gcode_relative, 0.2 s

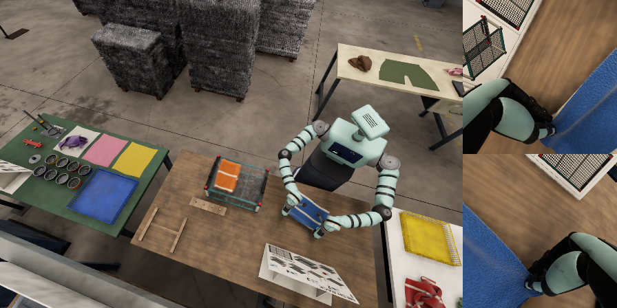R 614 -108 842, -36 -1 -93, 93 0 -36, 1, tips 12 29 105, 18 42 105, 3 43 105. L 613 109 842, -36 0 -93, -93 0 36, 0, tips 13 -28 105, 18 -40 105, 4 -42 105. Base. Camera 1133 -212 2125, -43 -31 -85, -61 79 2

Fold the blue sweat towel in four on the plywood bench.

T1 G91 G1 X8.5 Y0.3 Z-11.4 A0.0 B-0.3 C0.0 S0.0
T2 G91 G1 X8.7 Y0.0 Z-10.5 A-0.1 B-0.7 C0.0 S0.0
